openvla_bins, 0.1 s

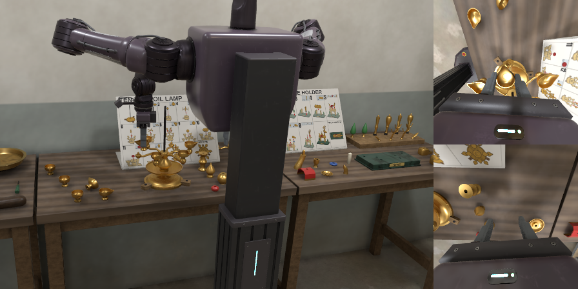R 67 -13 1802, -6 94 35, 90 -10 42, 56. L -267 -11 1640, -6 93 36, -14 -36 92, 38. Base. Camera 1536, 6 -93 -35

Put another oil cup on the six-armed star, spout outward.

128 128 128 128 128 128 130 125 128 129 127 129 129 70 128 128 128
